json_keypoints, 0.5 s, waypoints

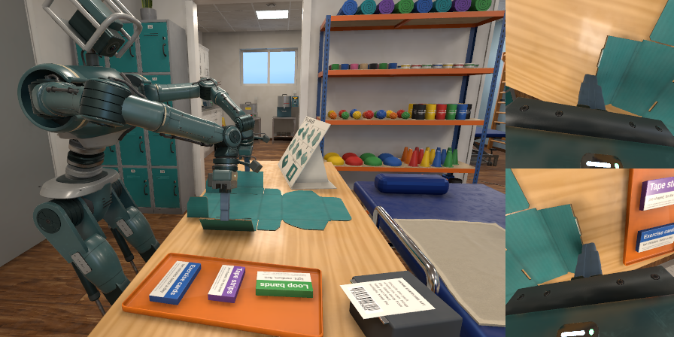R 509 -261 71, 0 -28 -96, 0 -96 28, 0. L 509 250 70, 0 28 -96, 0 -96 -28, 0. Base. Camera 656 -975 386, -10 96 -25, 100 10 -1
{"right": {"points": [508.9, -227.8, 185.7, 509.2, -251.8, 67.7, 509.2, -271.0, 73.3]}, "left": {"points": [508.5, 216.5, 184.8, 509.0, 240.8, 66.9, 509.0, 260.0, 72.6]}, "base": [0.0, 0.0, 0.000]}

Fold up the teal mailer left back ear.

{"right": {"points": [557.5, -281.2, 171.3, 566.4, -282.6, 51.2, 566.5, -302.8, 53.2]}, "left": {"points": [557.5, 269.7, 171.4, 566.8, 272.0, 51.4, 567.0, 291.8, 53.4]}, "base": [-0.2, -0.1, 0.000]}
